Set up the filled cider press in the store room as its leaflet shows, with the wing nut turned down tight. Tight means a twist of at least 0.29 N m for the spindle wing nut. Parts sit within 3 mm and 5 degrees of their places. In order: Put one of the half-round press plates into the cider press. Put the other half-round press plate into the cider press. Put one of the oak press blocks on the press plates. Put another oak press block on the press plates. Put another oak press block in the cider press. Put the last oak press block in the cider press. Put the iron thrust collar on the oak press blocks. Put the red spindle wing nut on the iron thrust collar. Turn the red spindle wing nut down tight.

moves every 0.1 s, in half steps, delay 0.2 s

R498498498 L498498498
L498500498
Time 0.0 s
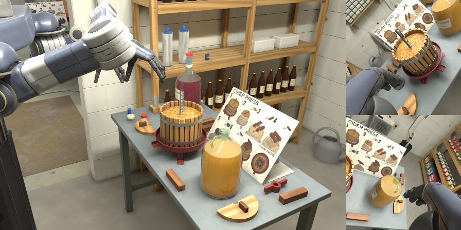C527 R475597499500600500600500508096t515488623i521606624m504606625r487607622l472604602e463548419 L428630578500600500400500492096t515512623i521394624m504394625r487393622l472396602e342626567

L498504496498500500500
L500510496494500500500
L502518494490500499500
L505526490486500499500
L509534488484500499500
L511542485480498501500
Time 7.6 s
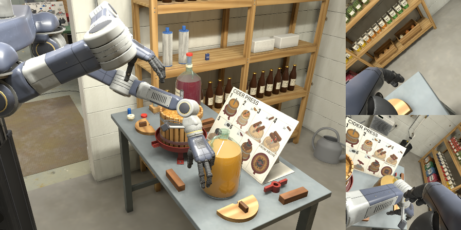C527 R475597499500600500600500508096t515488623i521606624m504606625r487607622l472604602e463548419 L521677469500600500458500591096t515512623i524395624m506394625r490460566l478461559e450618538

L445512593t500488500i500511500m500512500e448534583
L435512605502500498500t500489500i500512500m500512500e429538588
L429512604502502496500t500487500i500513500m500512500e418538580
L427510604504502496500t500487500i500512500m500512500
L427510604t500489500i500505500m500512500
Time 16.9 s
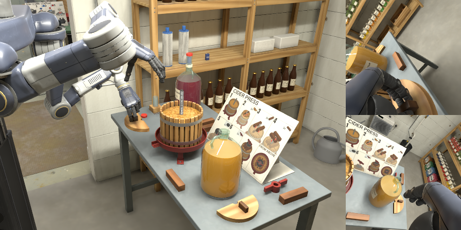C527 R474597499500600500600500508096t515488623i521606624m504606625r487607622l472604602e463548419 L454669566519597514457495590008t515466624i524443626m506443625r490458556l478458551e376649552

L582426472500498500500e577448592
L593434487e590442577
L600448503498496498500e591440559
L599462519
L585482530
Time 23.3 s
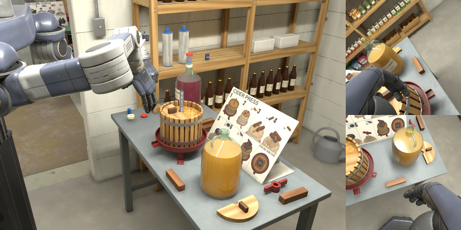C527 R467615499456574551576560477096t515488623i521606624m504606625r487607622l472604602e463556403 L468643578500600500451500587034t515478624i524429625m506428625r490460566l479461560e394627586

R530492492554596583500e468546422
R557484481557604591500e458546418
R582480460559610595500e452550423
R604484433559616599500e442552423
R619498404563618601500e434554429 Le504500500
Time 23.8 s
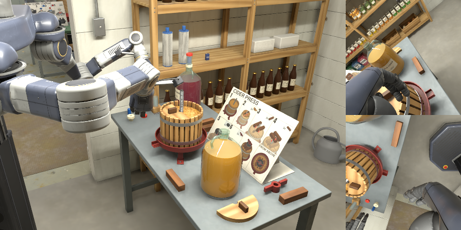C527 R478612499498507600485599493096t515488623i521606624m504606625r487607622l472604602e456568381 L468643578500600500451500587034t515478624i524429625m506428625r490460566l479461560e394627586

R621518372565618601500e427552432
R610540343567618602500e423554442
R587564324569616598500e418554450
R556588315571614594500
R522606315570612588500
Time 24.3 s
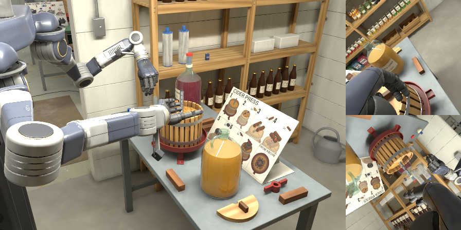C527 R514617464591510541458530586096t515488623i521606624m504606625r487607622l472604602e437582362 L468642578500600500451500587034t515478624i524429625m506428625r490460566l479461560e394627586

R489616327568606582500
R458618350564600575500 L498498500
R437612371559594567500
R425600392551586559500
R422586414545578552500
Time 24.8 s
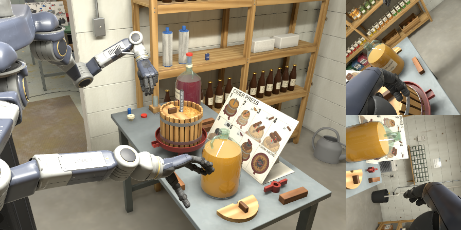C527 R513651414561577481558473577096t515488623i521606624m504606625r487607622l472604602e414594353 L468642578500600500451500587034t515478624i524429625m506428625r490460566l479461560e394627586

R423574438540568544500
R428560456532556536500
R437546471525544529500
R451532483517532523500
R466518490511522515500
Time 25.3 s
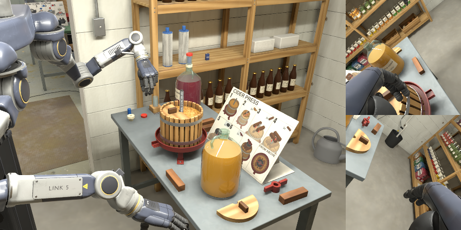C527 R491673395511599493599490514096t515488623i521606624m504606625r487607622l472604602e398602352 L468642578500600500451500587034t515478624i524429625m506428625r490460566l479461560e394627586

R484508497506510508500
R494502500
R498500500500500500500
hold
hold
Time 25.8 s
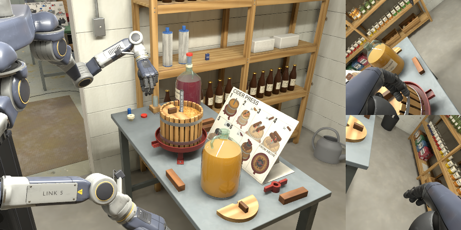C527 R484677394500600500600500499096t515488623i521606624m504606625r487607622l472604602e394604353 L468642578500600500451500587034t515478624i524429625m506428625r490460566l479461560e394626586

hold
hold
R498498500
hold
R498498498
hold
R498498500
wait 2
Ri501500500m501500500r500484501l500495503
Ri502500500r500456492l502471507
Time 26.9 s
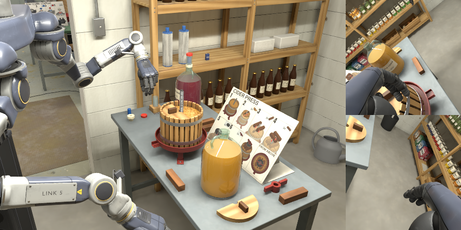C527 R484677394500600500600500499096t515488623i521606624m504606625r487607622l472604602e394604353 L468642578500600500451500587034t515478624i524429625m506428625r490460566l479461560e394627586

Ri502500500m502500500r502439465l507442491
Rr503455448l507443462
Rr502481460l503469453
Rr501497483l501495470
Rl500501491
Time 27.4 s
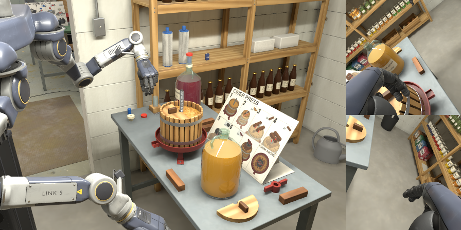C527 R484677394500600500600500499096t515488623i523606624m506606625r490540578l478539580e394604353 L468642578500600500451500587034t515478624i524429625m506428625r490460566l479461560e394627586

Rr500501495l500501496
B503504501
Rr500500498 B510512502
Rr500500499 B518521503
B525529504
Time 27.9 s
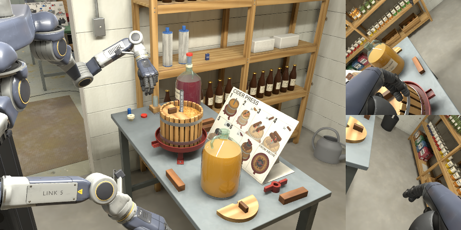C527 R485677395500600501600500500096t515488623i523606624m506606625r490541566l478539560e394604354 L468642578500600500451500587034t515478624i524429625m506428625r490460566l479461560e394627586

B531537506
B536543507
B539546507
B540547507
B539546507
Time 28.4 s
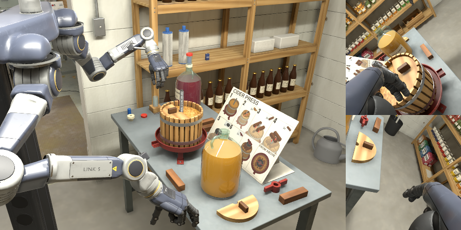C527 R502677418500600500600500502096t515488623i523606624m506606625r490540566l478539559e410604373 L482642602500600500449500586034t515478624i524429625m506428625r490460566l479461560e405626605

B537544507
B534540506
B528533505
B522525504
B514517503
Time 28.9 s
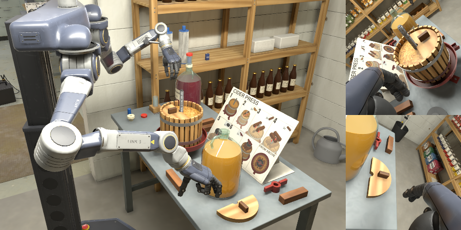C527 R522677448500600500600500504096t515488623i523606624m506606625r490540566l478539559e431604400 L497643631500600500447500585034t515478624i524429625m506428625r490460566l479461560e421627633

B506508501
hold
hold
hold
hold
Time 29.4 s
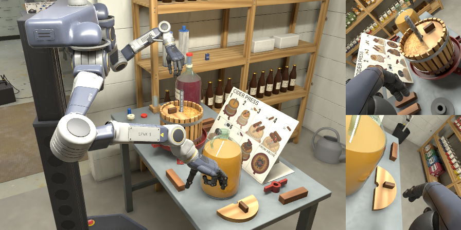C527 R526677455500600500600500505096t515488623i523606624m506606625r490540566l478539559e437604410 L500642638500600500446500584034t515478624i524429625m506428625r490460566l479461560e425627642

hold
hold
hold
hold
hold
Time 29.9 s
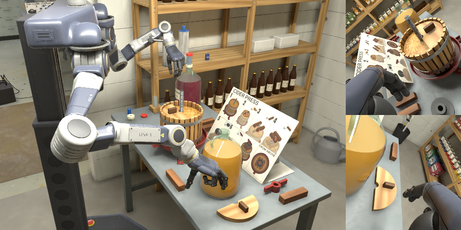C527 R526677455500600500600500505096t515488623i523606624m506606625r490540566l478539559e438604409 L500643638500600500447500585034t515478624i524429625m506428625r490460566l479461560e425626642

R512506503t500502501i500496501m500497500
R528514507t500510501i500486501m500489500
R550526511500498500500t500511501i500486501m500488500
R569538514500492498500t500513500i501489500m500488500
R577544518500478498500t500512500i501489500m500488500
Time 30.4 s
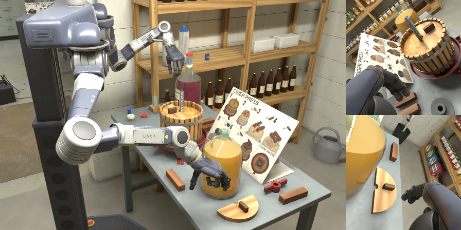C527 R531680456500600500600500505087t515494624i523595626m506599625r490540566l478539559e441605410 L500642638500600500447500584034t515478624i524429625m506428625r490460566l479461560e425627642

R577544518500466496500t500513500i500489500m500488500e603468517
R563532513500468494500t500514500i500489500m500488500
R546522508500474494500t500512500i500489500m500488500
R536518506500478496500t500510500i500495500m500490500e561470521
R538516506500480496500t500502500i500496500m500495500e545498524
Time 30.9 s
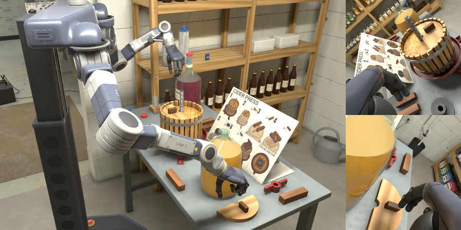C527 R550691461502600501596498528049t515515624i524578626m506580625r490540566l478539559e465602416 L500642638500600500447500584034t515478624i524429625m506428625r490460566l479461560e425626642

R544518508500478496500t500502500i500498500m500497500e517550529
R548524508502478496500i500497500l501500500e502582538
R536522508502484498500t500501500i500499500e504566536
R520514505500490498500t500502500e509538526
R508504502e505514512
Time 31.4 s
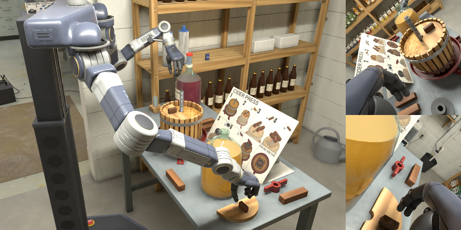C527 R562697463504600503588495546035t515521624i524571626m506571625r490540566l479539559e474608423 L500642638500600500446500584034t515478624i524429625m506428625r490460566l479461560e425626642

R500498500500498498500e504504504
R498498498
hold
hold
R498510500
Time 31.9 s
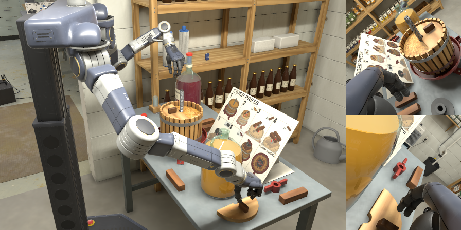C527 R564698464505600503587495550034t515522624i524571626m506571625r490540566l479539559e475613427 L500642638500600500446500584034t515478624i524429625m506428625r490460566l479461560e425627642

R498524502
R498534502
R500540500
R498534500
R496520500
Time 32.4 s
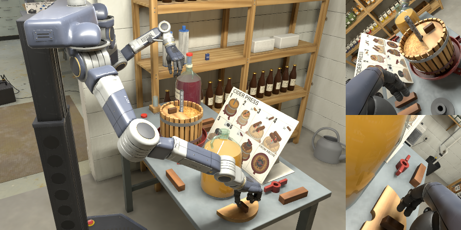C527 R565704464504600503587495550034t515522624i524571626m506571625r490540566l479539559e475617429 L500642638500600500447500584034t515478624i524429625m506428625r490460566l479461560e425627642

R498508500
hold
hold
Rt500502500i500496500m500497500
Rt500505500i500494500m500495500
Ri500494500m500495500
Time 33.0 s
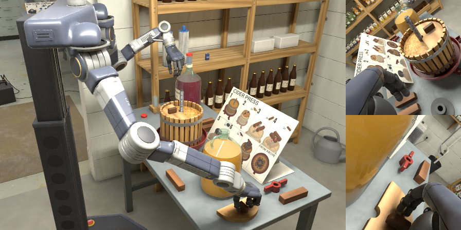C527 R565708464505600503587495549033t515523624i524571626m506571625r490540566l479539559e475621433 L500642638500600500447500584034t515478624i524429625m506428625r490460566l479461560e425627642

Rt500505500i500493500m500495500
Rt500504500i500494500m500495500
Rt500504500i500493500m500495500
Rt499504500i500493500m500495500
Rt499504500i500493500m500495500
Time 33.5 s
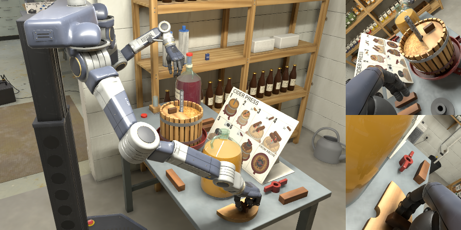C527 R565708464505600503587495550017t516529624i524561626m506563625r490540566l479539559e475621433 L500642638500600500447500584034t515478624i524429625m506428625r490460566l479461560e425627642

Rt500502500i499499499m500495500
Rt500500499m500495500
Rt500505499i499493498m500498499
Rt501516495i498488497m500494496r500500498l500500499
Rt503527490i497484495m499490494r500500497l500500497
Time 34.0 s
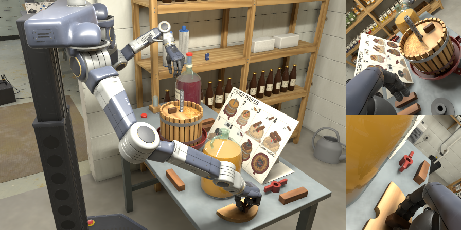C527 R565708464505600503587495550012t515531625i524558626m506557626r490540566l479539559e475621433 L500642638500600500446500584034t515478624i524429625m506428625r490460566l479461560e425627642

Rt503530487i496483493m499488493r500500497
Rt503530488r500500497l501500497
Rt503529488m500489494r500500497
Rr500500497l501501498
R498490500r500500497l500500498
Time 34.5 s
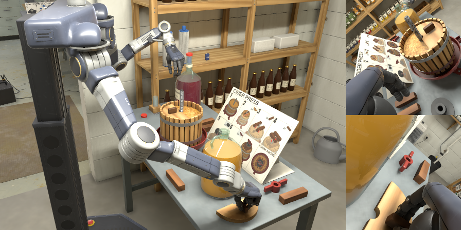C527 R565708464505600503587495549008t515533624i524555626m506556625r490540562l479539556e475621433 L500642638500600500447500584034t515478624i524429625m506428625r490460566l479461560e425627642

R498478500
R504456496498498500500r500501497l500500498e507468480
R510432497500492500500e511456477
R518408501500486500500e515450477
R524392505500482500500r499501499l500501499e523448483
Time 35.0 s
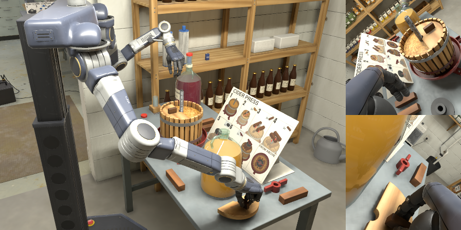C527 R565702464505600502586495551008t514533624i524555626m507556625r490541558l479540553e475617430 L500642638500600500447500584034t515478624i524429625m506428625r490460566l479461560e425627642

R531384514500478500500e528446493
R535380524500474500500e538446504
R534384536502472500500t504529488r500502499l500501499e541446512
R532386546502470500500
R527392559500468500500
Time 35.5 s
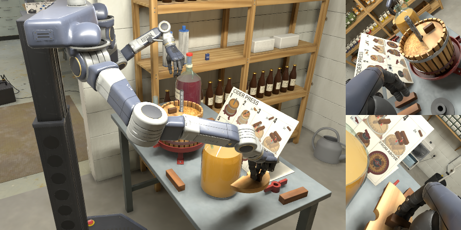C527 R574671468504600503574495567008t514533624i524555626m507556625r490542556l478541551e481603426 L500642638500600500447500584034t515478624i524429625m506428625r490460566l479461560e425627642

R522398571500468500500
R516410585500466500500e553456551
R507420596500466500500e551458557
R495436606500466500500e545468558
R484450611500466500500e543476562
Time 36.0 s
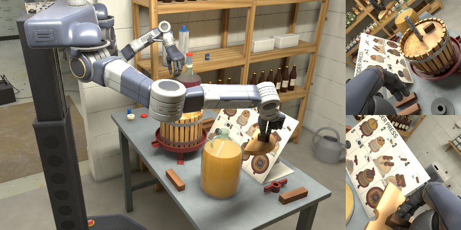C527 R580644488503600504549495587008t514533624i524555626m507556625r490543556l478542551e494590435 L500642638500600500446500584034t515478624i524429625m506428625r490460566l479461560e425627642

R474464615500464500500e533488562
R464476616502464500500e531490562
R454490614502466500500
R446498611500466500500
R438506609500466500500
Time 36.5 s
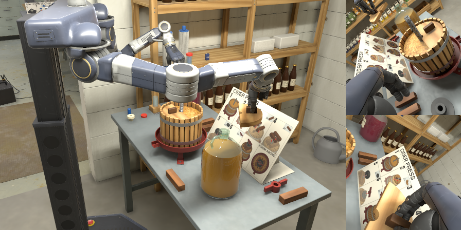C527 R574634520502600505517495598008t514533624i524555626m507556625r490543556l478542551e504583451 L500643638500600500446500584034t515478624i524429625m506428625r490460566l479461560e425627642

R435512605500466500500e515506557
R429514600502466500500e513508557
R423516596502468500500e509510553
R417520590500470500500
R413522586500472500500t505529488m498488494
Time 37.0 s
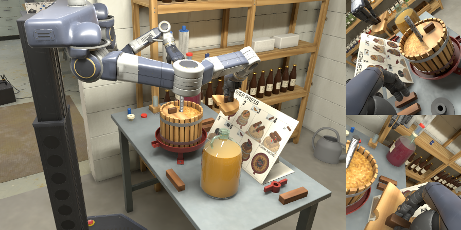C527 R556637550500600505484495599008t514533624i524555626m507556625r490543556l478542551e508585466 L500642638500600500447500585034t515478624i524429625m506428625r490460566l479461560e425626642

R410520579502474500500
R406520571502478500500e502508538
R417518556500482500500
R432514543500486500500
R451512528500490500500
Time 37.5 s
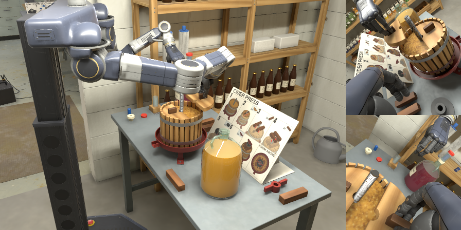C527 R531643572498600505460495591008t514533624i524555626m505556625r490543556l478542551e509589478 L500643638500600500446500584034t515478624i524429625m506428625r490460566l479461560e425627642

R471508517502494500500
R486504507
hold
R496498498500500500500
hold
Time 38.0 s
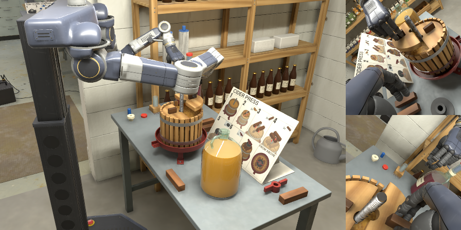C527 R522646578498600505454494589008t514533624i524555626m505556625r490543556l478542551e509591483 L500642638500600500447500584034t515478624i524429625m506428625r490460566l479461560e425627642

hold
hold
R498496496
R498496494
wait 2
R498498498
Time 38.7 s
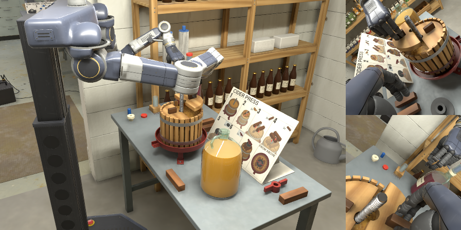C527 R522646578498600505454494589008t514533624i524555626m505556625r490543556l478542551e509591482 L500643638500600500446500584034t515478624i524429625m506428625r490460566l479461560e425627642

hold
R496500498
R492506496498502504500
R490514495496504508500m501489495
R490524495498504508500
R492532496498502506500
R496534496i497484494m498488494e496516508
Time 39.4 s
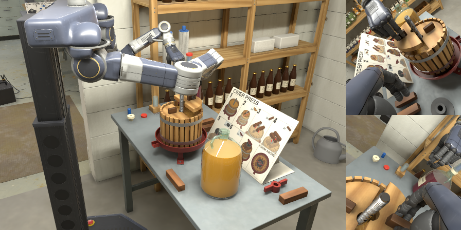C527 R521648578495600503455495589008t514533624i524555626m505556625r490543556l478542551e509592483 L500642638500600500446500584034t515478624i524429625m506428625r490460566l479461560e425627642

R498532498e497510510
R498528498
R498520498
R498512498
R498506498
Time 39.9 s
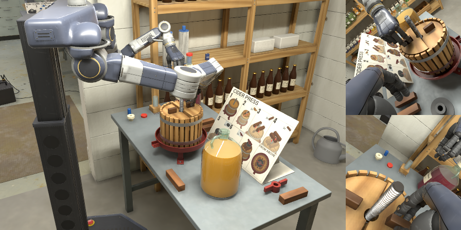C527 R520658577492600502456495590008t514533624i525555627m505557625r490543556l478542551e508596484 L500643638500600500446500584034t515478624i524429625m506428625r490460566l479461560e425627642

hold
hold
R496502498t504525490i496487494m501490495 Lt500503500i500497500m500497500
Rt501511497i498495498m501496498 Lt500507500i500493500m500493500
Rt500499500i500501500m499501500
Rt500498500i500502500m499502500
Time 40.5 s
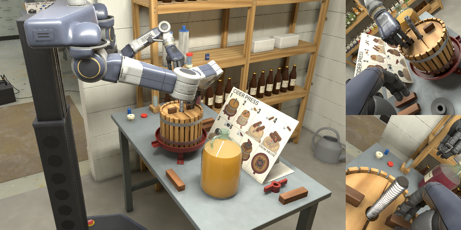C527 R520660577493600503456494590008t515532624i525555626m505556625r490543556l478542551e507598485 L500642638500600500447500584035t515478624i524428625m506428625r490460566l479461560e425627642

Rt500497500i500503500m499503500
Rt500497500i500504500m500504500
Rt501491500i500514500m500510500r500498504l500499503
Ri499514499m501511500r500499503
Rt501496500i499510499r500498507l501498506
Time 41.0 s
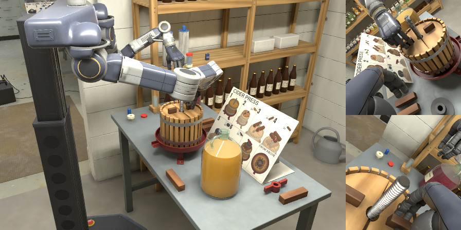C527 R520660577492600502456495590016t514529624i525559626m504560625r490543556l478542551e507598485 L500643638500600500446500584048t515485624i524422625m506422625r490460566l479461560e425627642

Ri499503499r500500504l501499504
Rm501501500r500500504l500500503
R498490498r500500502l500500502 L504506496500494500500
R498478496r500500502 L510516495500484502500
R502458494500502498500 L518528493502468504500
